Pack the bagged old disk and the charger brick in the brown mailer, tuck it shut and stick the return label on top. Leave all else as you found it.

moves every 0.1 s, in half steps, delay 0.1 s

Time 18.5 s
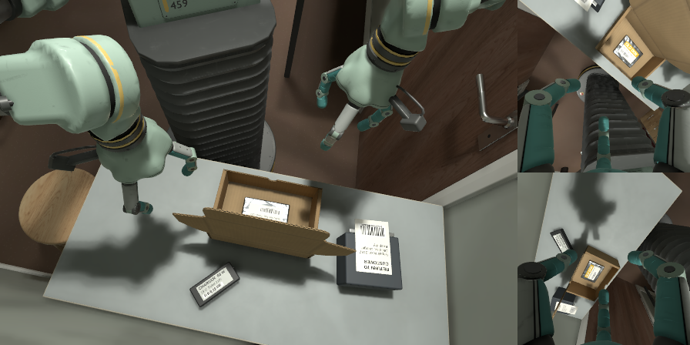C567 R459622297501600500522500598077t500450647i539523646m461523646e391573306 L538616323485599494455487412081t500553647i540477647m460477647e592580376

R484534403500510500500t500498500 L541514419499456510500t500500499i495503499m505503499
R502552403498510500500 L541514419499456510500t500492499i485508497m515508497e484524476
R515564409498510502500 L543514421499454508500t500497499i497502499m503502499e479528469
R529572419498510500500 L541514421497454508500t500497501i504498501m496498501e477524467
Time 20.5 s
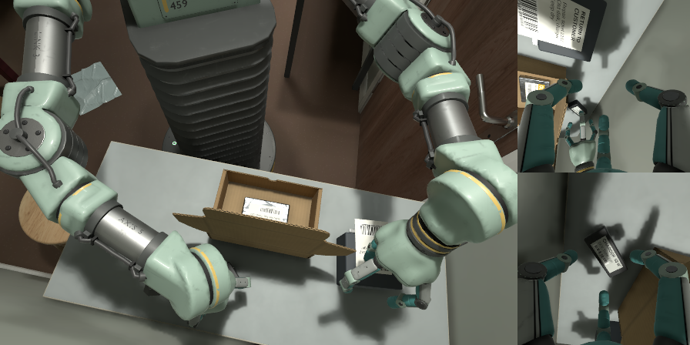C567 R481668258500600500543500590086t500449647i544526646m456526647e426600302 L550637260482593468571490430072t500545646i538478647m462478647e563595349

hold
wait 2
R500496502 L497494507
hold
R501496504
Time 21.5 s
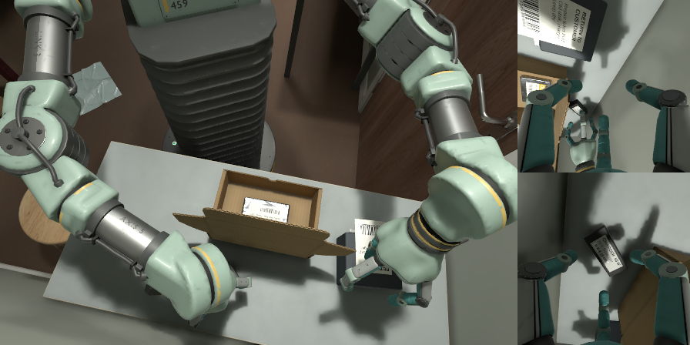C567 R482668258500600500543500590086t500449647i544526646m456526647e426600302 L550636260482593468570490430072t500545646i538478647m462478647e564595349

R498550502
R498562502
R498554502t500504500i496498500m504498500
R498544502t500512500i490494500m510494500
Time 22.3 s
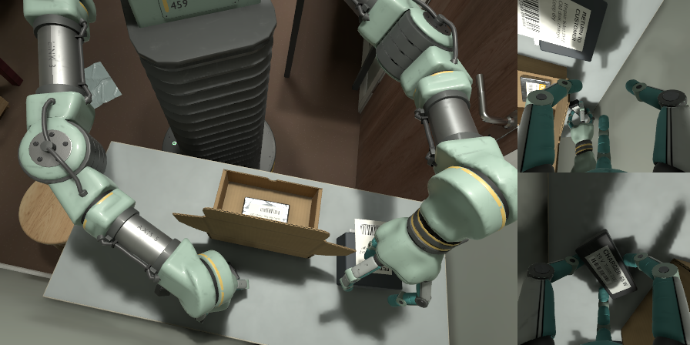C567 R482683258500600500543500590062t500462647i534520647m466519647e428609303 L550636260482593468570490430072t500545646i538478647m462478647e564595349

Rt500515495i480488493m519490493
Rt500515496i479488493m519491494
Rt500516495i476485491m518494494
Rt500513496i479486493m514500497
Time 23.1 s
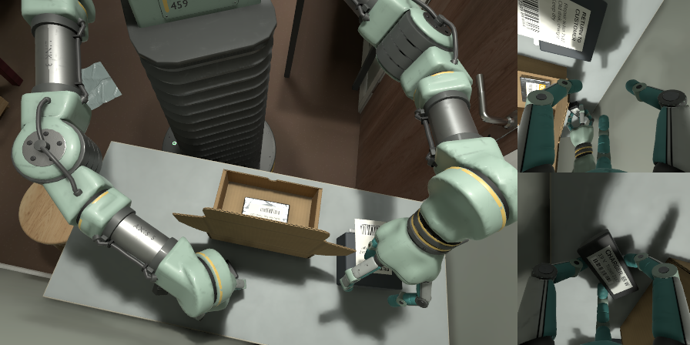C567 R481679259500600500543500590052t500468645i535521647m473514645e427608303 L550636260482593468570490430072t500545646i538478647m462478647e564595349

R412460563500518500500t500502500i489493498m502500500e378492495
R399468571500520500500t500501500i490495498m501501500e371498505
R396474574502520500500t500501500i490495498m500501500
R397476573502520500500t500501500i492495499m500503500
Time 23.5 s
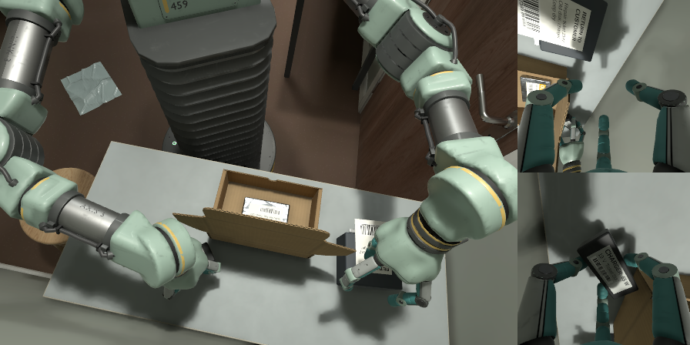C567 R463672270500600499554500584054t500467646i535521647m472513646e400604303 L550636260482593468570490430072t500545646i538478647m462478647e564595349

R406474574502522500500t500500499i493495499
R414472575502522500500i494495499
R428466575502520502500m501503500
R442464577502520502500t500503500i491493498m504501499
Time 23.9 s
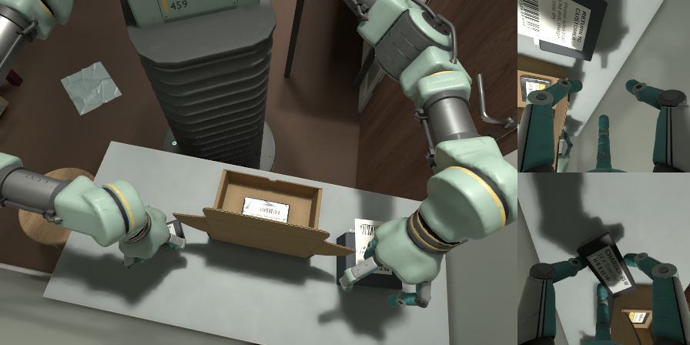C567 R449668282501600500564500577055t500466646i535521647m471514646e385603307 L550636260482593468570490430072t500545646i538478647m462478647e564595349

R469456577500520502500t500506499i487491497m509499498
R497450579500520500500t500507498i485491496m510498497
R533448574500520500500t500506498i486492496m508499498
R562454564502520500500t500504499i488493497m505500499
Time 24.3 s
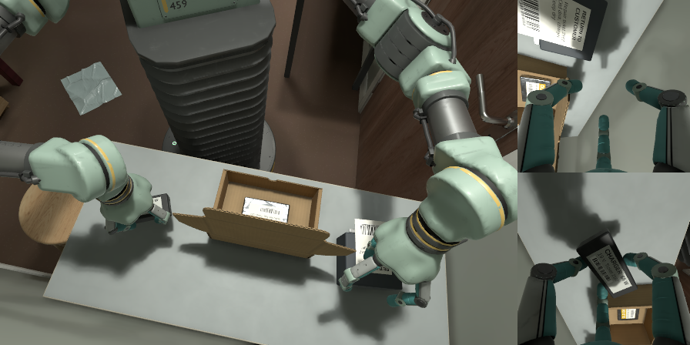C567 R444660295501600499573500569053t500467646i535520647m473513645e375601310 L550636260482593468570489430072t500545646i538478647m462478647e564595349

R588466546502520500500t500503499i489493497m504501499
R601478528502520500500t500502500i490494498m503502500
R609488514502522502500t500502500i491494498
R614496506500522500500
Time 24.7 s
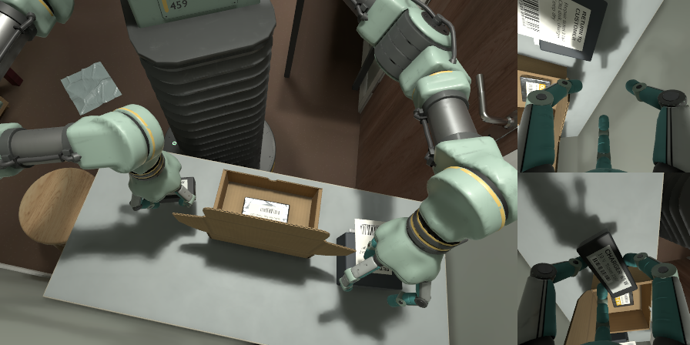C567 R459655303500600500581500559054t500467646i535520647m472513646e386600306 L550636260482593468570490430072t500545646i538478647m462478647e564595349

R619504499500520500500t500502500
R620510493500520498500t500501500i492495498m502503500
R622512488500520500500i493496499m501503500
R623512486500520500500t500500499i494496499m500504500
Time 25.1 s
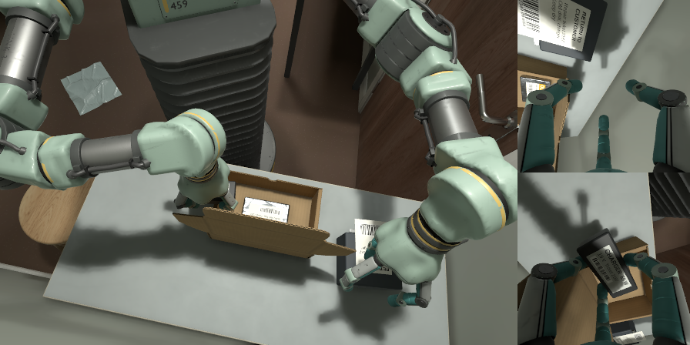C567 R484657302500600500589500546055t500466646i535521647m471514646e413602301 L550636260482593468570490430072t500545646i538478647m462478647e564595349

R623512486500520500500t500499500i495497499
R624514488500522498500
R600510490498518498500t500502500i492495498m505500499
R556504496t500506499i488493497m508498498
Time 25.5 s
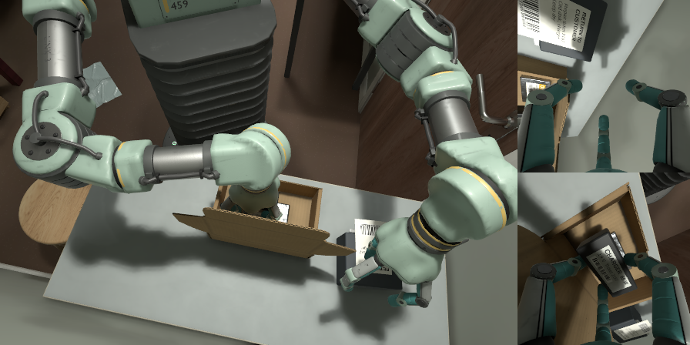C567 R503660299500600501594500535057t500465646i535521647m470515646e431604303 L550636260482593468570490430072t500545646i538478647m462478647e564595349

Rm509497498
Rt500504499m507498498
R496496503t500502499i490494497m504500499
Rt500501499i492495498m502502500
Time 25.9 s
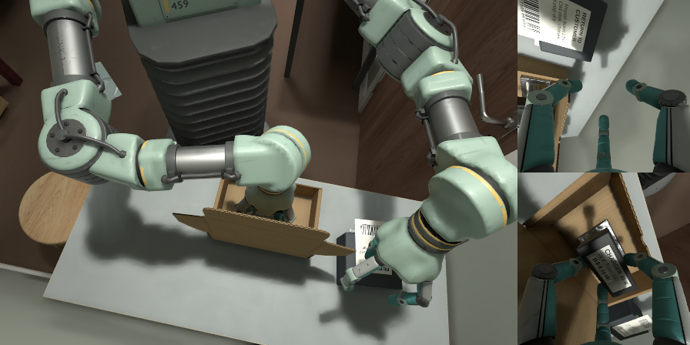C567 R508660299500600500594500533055t500466646i535520647m471514646e438604304 L550636261482593468570490430072t500545646i538478647m462478647e564595349

R500514500t500499500i494497499m500503500
R498544500t500501500i493496499m502502500
R496570501t500504499i491495498m505500499
R496578501t500505499i489494497m507499498
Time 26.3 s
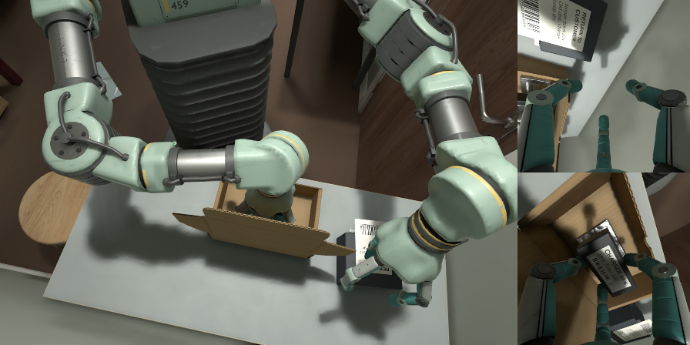C567 R508667299500600500594500533056t500466646i535521647m471514646e438609305 L550636261482593468570490430072t500545646i538478647m462478647e564595349

R496568501
R496548501t500503499i490494497m505500498
R498530502t500501500i495497499m502500500
R498512502t500499500i500500501m500500501
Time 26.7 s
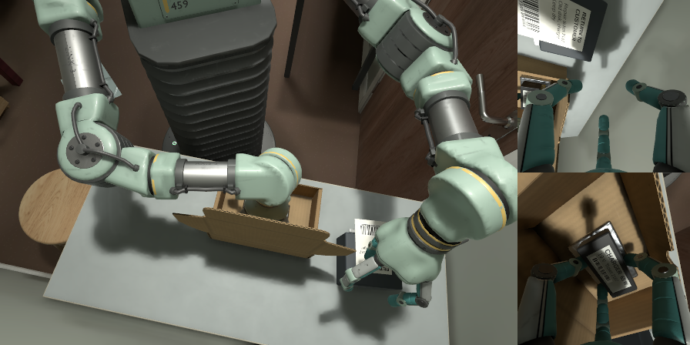C567 R508677298500600500594500533055t500467646i535521647m471514645e438615306 L550636260482593468570490430072t500545646i538478647m462478647e564595349

R498504502t500498500i501501500m499501500
R498502502500502500500t500497500i502502500m497502500
Rt500496500i503502500m496503500
R498498502t500491500i506503499m491507500
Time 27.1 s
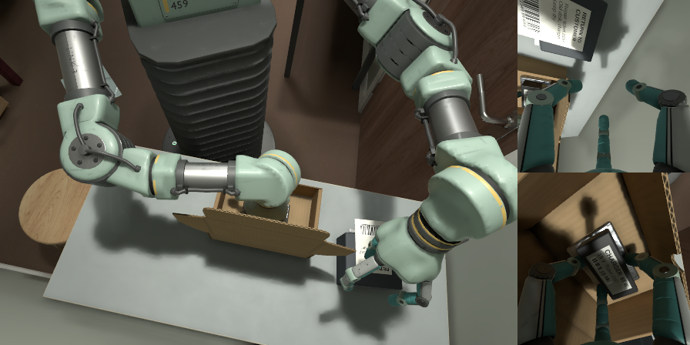C567 R508679298500600500595500532061t500463646i537522647m468515646e438616307 L550636260482593468570490430072t500545646i538478647m462478647e564595349

Rt500490500m491508500
Ri502500500m493506501
R498486502i500499500m497504501 L494488503498500500500t500495501i495503500m505503500
R498450500i499499500 L484456498492506501500t500488501i489506500m511506500
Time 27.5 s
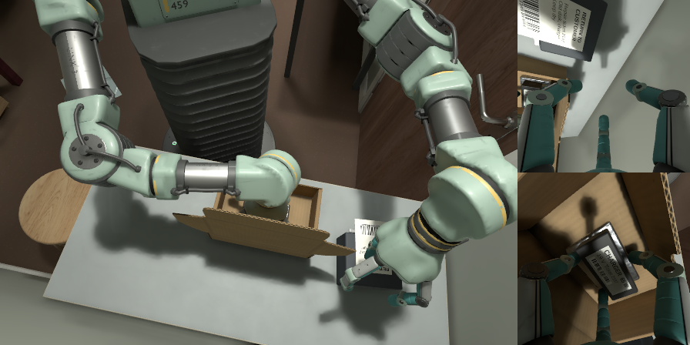C567 R508679298500600500595500532077t500454646i541524647m460522646e438616307 L550636261482593468570490430072t500544646i538478647m462478647e564595349

R496414503500498500500t500500501m501500500 L467422495486510504500i489506500m511506500
R489398506498492500500t500505500i494497499m506497499 L451404495482514505500t500496499i495503499m505503499
R478408513498484502500t500501500i499500500m501500500 L437404497480514505500t500487496i484509494m516509494
R464428519497472505500t500507499i492495499m508495499 L427412498480514505500t500494498i494503498m506503498
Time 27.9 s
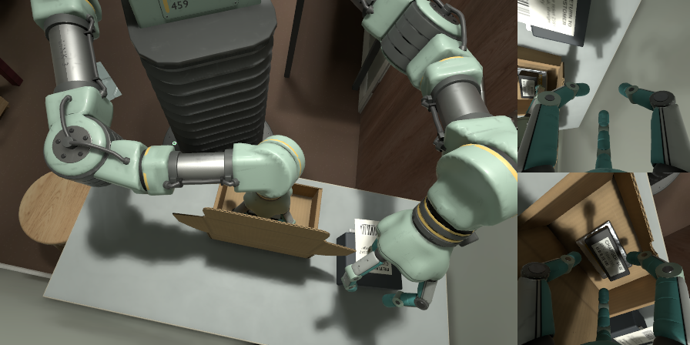C567 R507665299500600499594500535072t500456647i538522646m463522646e437608305 L544624259478590462566485427049t500534646i528484646m472484646e564591349

R455446523497464507500t500499500i501500500m499501500 L421416501480514505500t500489497i487507495m513507495e484484490
R449456526495458509500t500499500 L416426506482514505500t500504502i506497503m494497503e482492490
R447460526495456509500m496502501 L415432512483514507500m493496503
R447460528495456509500 L414444521481514507500
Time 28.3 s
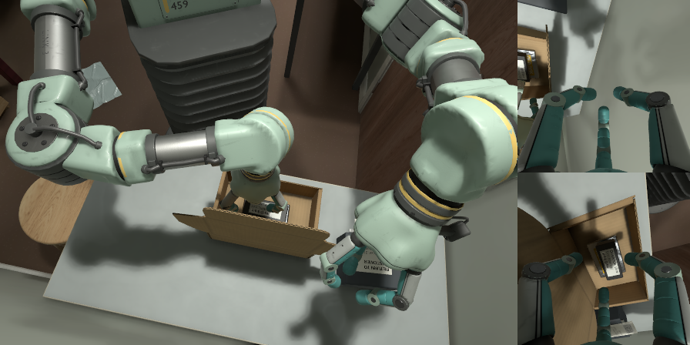C567 R498654303496600496581506558071t500456646i538522646m463522646e430597302 L528608259471584453559477423038t500528646i523487646m477487645e563588349

R447460528495456509500 L414454533480514505500t500502501
R450458530495456509500 L414474547480514505500
R449460528495456509500 L414488559480516505500
R449460526495456509500 L415500567481516507500
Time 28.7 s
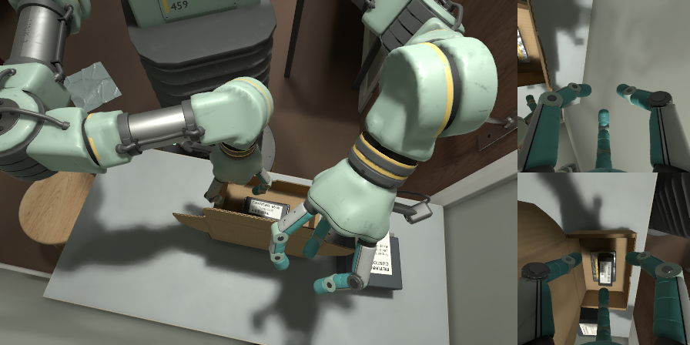C567 R490648307493599491565511575073t500456646i539522646m461522647e425591301 L514602264465577447554470421044t500530647i526485647m474485646e564590349

R453466523495458507500 L419504566483514507500
R468476515497472505500 L446502548
hold
R496496503 L495498507498502500500
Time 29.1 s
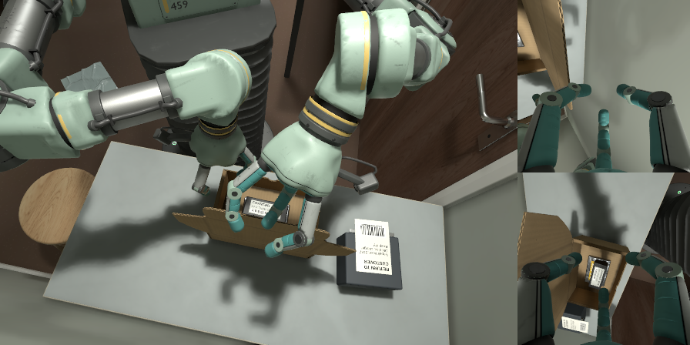C567 R482643310492599487545515588073t500456646i539522646m461522647e419583301 L502602274459571443549464421044t500530647i526485647m474485646e567598351

L500500500500502500500
hold
hold
L499496504
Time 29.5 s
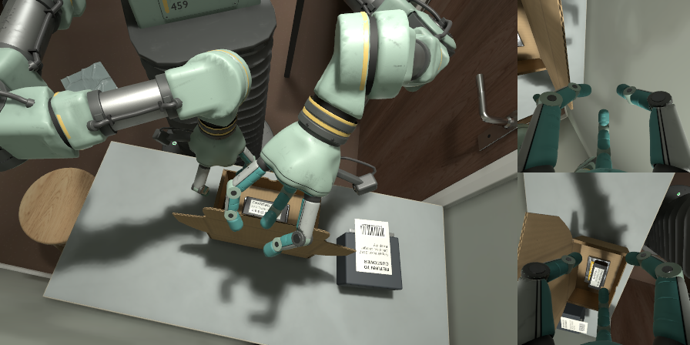C567 R482643310492599487546515588073t500456646i539522646m461522647e419583301 L502603274458571443549465420044t500530647i526485647m474485646e567598351

hold
R489490506498490502500 L498506502
R471478510497476505500 L500524498e494528499
R455470513495462507500 L500534502
R449468513495458507500 L501530510
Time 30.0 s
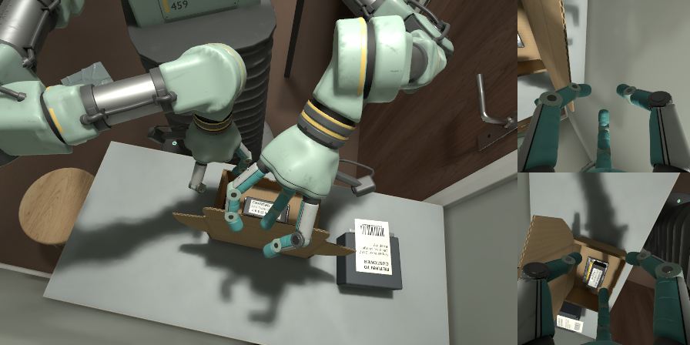C567 R480641311491599485538517591073t500456646i539522646m461522647e418581302 L502605274458571443549465420044t500530647i526485647m474485646e567599351

R447470510495456509500 L503518520498498500500
R448472505495456509500 L506510527496500503500
R449476497493456509500 L507508531495500505500i501499500
R450478491493456507500 L507510531495500505500i502497501
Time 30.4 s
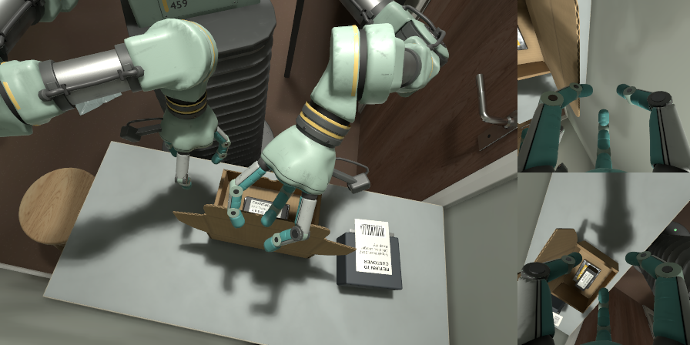C567 R470636312492598479510521597073t500456646i539522646m461522647e410574303 L502609277458570442549464421042t500530647i524487646m474485646e569604353

R451484481495456507500 L505512532495500505500
R451488471495456509500 L504514530495500505500i505495502
R452494461495456509500 L504518530i507494502
R457498454493456509500 L504522528497500505500i509492503
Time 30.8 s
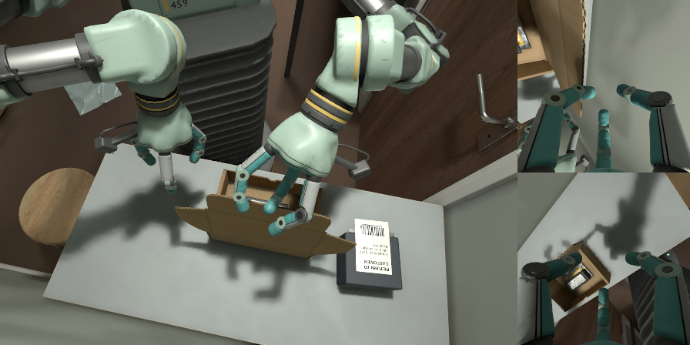C567 R461634308494596474482525595073t500456646i539522646m461522647e399570305 L504610282456566439550462423039t500530647i520490644m474485646e573609357

R462500449495456507500 L504530528497500505500i511490504
R468502446495456507500 L504538528495500507500i514489505
R476502443495456507500 L502548526495500507500i517486505
R481506440493456509500 L501556522495500507500i522483507
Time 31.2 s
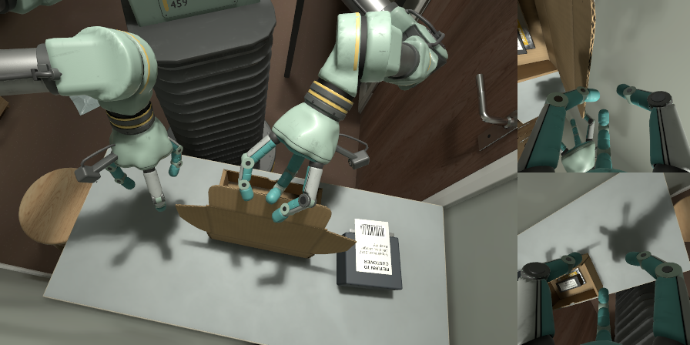C567 R455634298497595470455526586073t500456646i539522646m461522647e388569308 L505612288455563436551460424034t500530647i513494641m474485646e576613361

R489508437493456509500 L498564516495500507500i527480508
R496510434493456509500 L497564510495500507500i529479508
R501508435493456507500 L499552504i520486503
R503506437493454507500 L498544502500500500500i512493501
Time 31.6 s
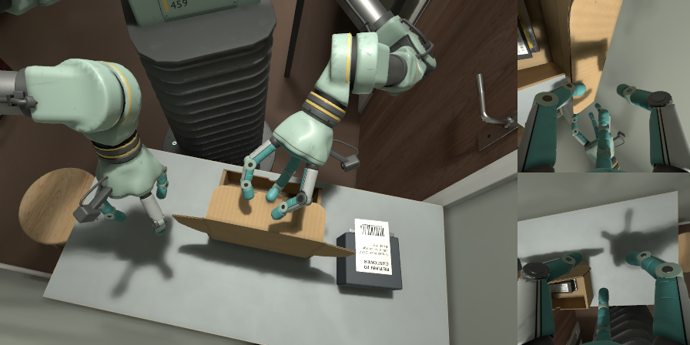C567 R453636286501594466432526569073t500456646i539522646m461522647e383570309 L506622290453559435553459425051t500530647i534477648m474485646e578623367

R501504453495464505500 L497540496505500495500i506498501
R500502474 L495538493511500492500i504500501
L497530490509500493500i502502501
Li501503500
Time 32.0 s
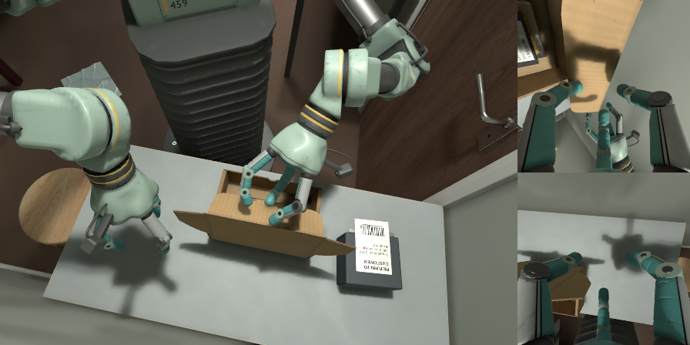C567 R454637278505593464420525554073t500456646i539522646m461522647e382571310 L505629289455564437551461424052t500531647i534478649m474485646e577626367

Li500503500
Li499504500
Li499504500
Li500503500
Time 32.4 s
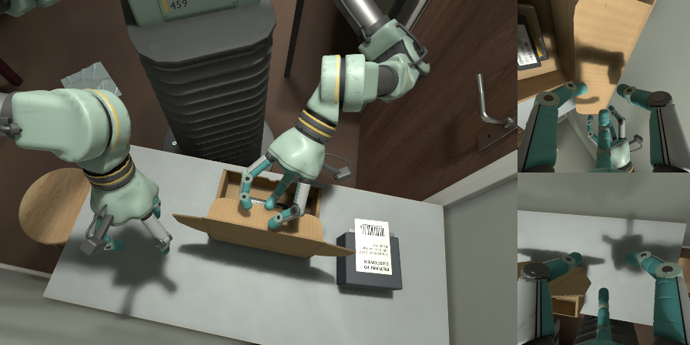C567 R454637278505593464420526554073t500456646i539522646m461522647e382571310 L505630289455564438551461423048t500531647i530482648m474485646e577626367

Li500503500
hold
R504498501
hold
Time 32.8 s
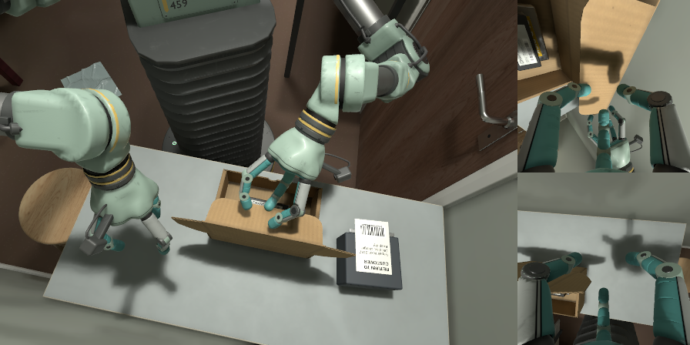C567 R454637278505593464420526554073t500456646i539522646m461522647e382571310 L505630289455564438551461423044t500531647i526485647m474485646e577626367

hold
R501496504 Li503500500
hold
Li503499500
